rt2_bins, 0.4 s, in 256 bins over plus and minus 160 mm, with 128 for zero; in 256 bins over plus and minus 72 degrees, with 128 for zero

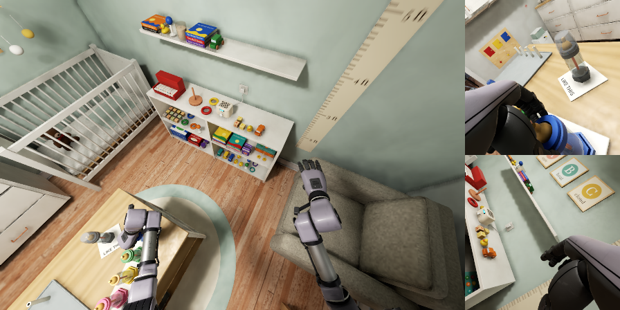R 408 -369 1163, 42 -38 -82, 89 2 45, 96, tips 15 -12 123, 26 105 124, 5 106 125, -16 106 122, -40 102 103. L 339 456 929, 0 -1 -100, 51 -86 1, 47, tips 16 -14 124, 23 -77 125, 5 -76 125, -12 -43 56, -28 -40 51. Base. Camera 224 -13 1800, 48 -9 -87, -19 -98 0

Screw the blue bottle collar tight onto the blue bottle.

0 128 128 128 128 128 128 0 128 128 128 128 128 128 128 128 128 128 128 128 128 128 128 128 128 127 128 128 125 169 127 131 129 129 126 128 128 126 129 128 128 128 128 128 128 128 128 128
